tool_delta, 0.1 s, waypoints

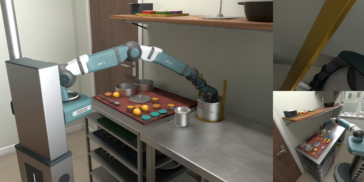R 411 563 1432, 5 98 20, 100 -6 4, 0, tips 15 39 124, 21 53 125, 5 55 123. Base. Camera 636, -1 32 95, 100 2 0

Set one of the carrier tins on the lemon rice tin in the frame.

R502500497500500500518t500490500i500511500m500511501 B500500499
